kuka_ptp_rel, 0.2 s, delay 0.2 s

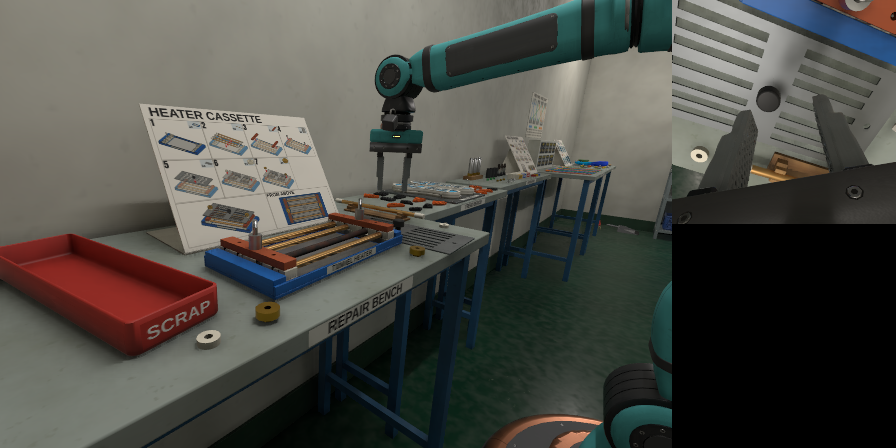R joints -29 -8 107 0 81 58, 512 250 115, 0 0 -100, 48 88 0, 44. Camera -136 673 217, 89 -39 -25, -40 -92 3

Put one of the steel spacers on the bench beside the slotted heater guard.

PTP_REL {A1 -2.85, A2 1.06, A3 -1.10, A4 -0.18, A5 0.13, A6 -14.74}
